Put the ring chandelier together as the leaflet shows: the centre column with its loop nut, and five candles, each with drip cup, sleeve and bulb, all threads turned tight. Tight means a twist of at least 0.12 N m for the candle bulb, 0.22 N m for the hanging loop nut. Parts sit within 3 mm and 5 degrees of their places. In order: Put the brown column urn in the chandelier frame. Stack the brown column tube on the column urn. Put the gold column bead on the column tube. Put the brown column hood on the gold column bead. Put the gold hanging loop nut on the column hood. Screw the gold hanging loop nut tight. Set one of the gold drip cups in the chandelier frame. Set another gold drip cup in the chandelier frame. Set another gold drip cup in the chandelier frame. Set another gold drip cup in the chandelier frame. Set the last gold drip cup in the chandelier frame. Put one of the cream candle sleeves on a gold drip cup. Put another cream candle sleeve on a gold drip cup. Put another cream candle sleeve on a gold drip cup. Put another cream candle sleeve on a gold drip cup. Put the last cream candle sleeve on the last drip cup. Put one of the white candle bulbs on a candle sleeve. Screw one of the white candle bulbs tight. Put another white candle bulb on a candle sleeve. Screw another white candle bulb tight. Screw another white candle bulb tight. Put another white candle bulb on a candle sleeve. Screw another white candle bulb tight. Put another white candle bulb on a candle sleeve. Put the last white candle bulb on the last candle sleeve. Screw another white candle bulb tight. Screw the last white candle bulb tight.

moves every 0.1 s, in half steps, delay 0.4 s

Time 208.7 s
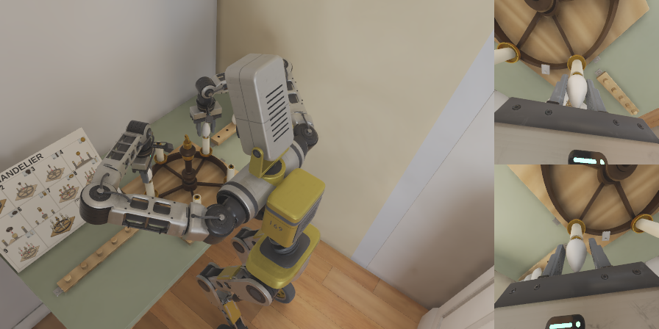C548 R474746509500600500415500447046e541688537 L428747449500600500482500402033e419688377

R500500500500424500500 L500502500500574500500
R498500500500432500500 L500502500500564500500
R500500500500448500500e496528504 L500502500500558500500
R500500500500476500500 L500502500500548500500e498514502
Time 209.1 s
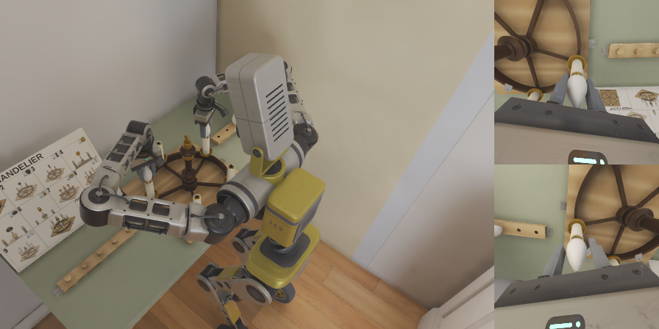C548 R474746509500600500482500402046e541690538 L428747449500600500416500446033e419690377

R500502502500494500500 L500502500500532500500e494532500
R500500500
hold
hold
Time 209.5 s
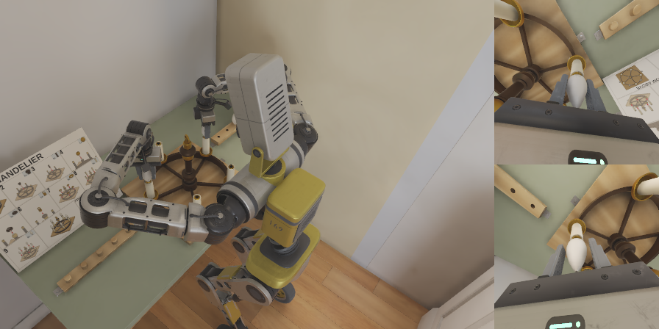C548 R474746509500600500532500405046e541694538 L428747449500600500400500494033e418692377

L500502500500504500500
R500500500500500500460 L500502500500504500520
R500500500500500500460
R500500500500500500466
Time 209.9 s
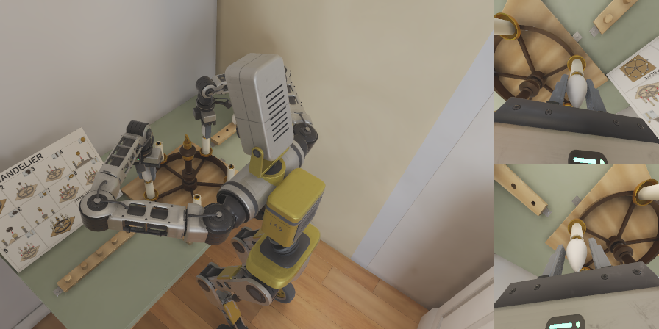C548 R474746509500600500535500406046e541695539 L428747449500600500400500506033e418696377

hold
R498500500500520500500 L500486500500500500500
R498500500500564500500 L500462498500496500500
R500500500500596500500 L503458488500480500500
R500500500500606500500 L510482467500452500500
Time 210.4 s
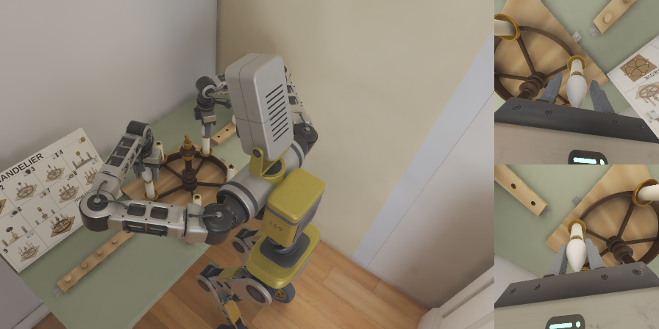C548 R474746509500600500535500406033e541695539 L428748449500600500400500508053e418696377

R498500500500608500500 L510504451500432500500
R498500500500608500500e500490498 L510512443500426500500
R498500500498608500500 L507512431500426500500
R498500500500608500500 L500510414500428498500
